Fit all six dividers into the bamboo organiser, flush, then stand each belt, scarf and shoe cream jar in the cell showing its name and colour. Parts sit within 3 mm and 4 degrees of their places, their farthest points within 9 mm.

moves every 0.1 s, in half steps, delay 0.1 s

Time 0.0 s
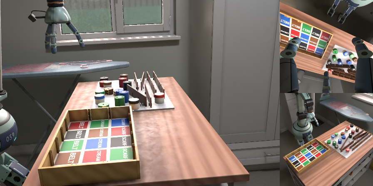C517 R422533514500600500505500600142t500418647i571541647m429541647e337462530

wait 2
R500502500e500494500
Re502486499
Re502480499
Re504474499
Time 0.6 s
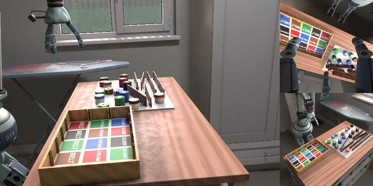C517 R422533514500600500505500600142t500418647i571541647m429541647e337460530

R500502500e504470499
Re506464498
Re509462498
R500502500e509458498
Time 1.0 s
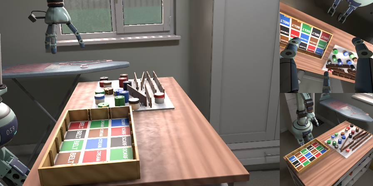C517 R422533514500600500505500600142t500418647i571541647m429541647e338454529

Re510456497
Re513454497
Re513456497
Re513458497
